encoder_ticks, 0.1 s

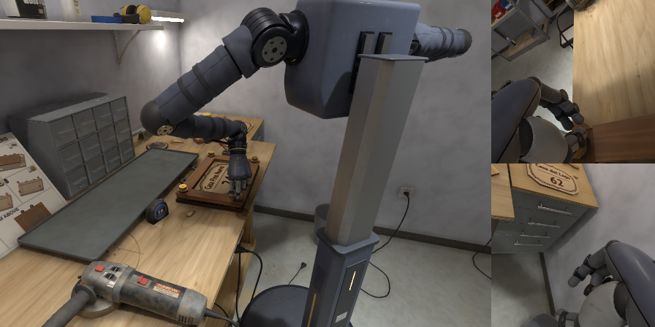R joints 46 92 -70 112 69 -32 20, 452 -430 247, 0 0 -100, 98 19 0, 18, tips 15 24 125, 15 69 126, 6 44 74, -9 40 66, -21 39 60. L joints 25 52 -79 118 64 -98 -130, 175 250 70, -1 1 -100, 95 -32 -2, 5, tips 20 -43 120, 23 -63 125, 6 -64 124, -10 -41 60, -22 -41 53. Torso joints 945. Base. Camera -552 576 586, 80 -40 -45, -43 -90 4
2572,3091,1253,3323,2834,1689,2273,18,15,24,125,15,69,126,6,44,74,-9,40,66,-21,39,60,2329,2636,1150,3391,2776,930,570,5,20,-43,120,23,-63,125,6,-64,124,-10,-41,60,-22,-41,53,945,0,0,2048

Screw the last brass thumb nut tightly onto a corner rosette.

2572,3092,1253,3325,2832,1688,2275,18,15,25,125,15,69,126,6,44,75,-10,40,66,-21,39,59,2288,2681,1217,3379,2847,1029,672,43,14,-14,124,23,-74,125,6,-75,125,-10,-40,66,-21,-40,56,944,0,0,2048
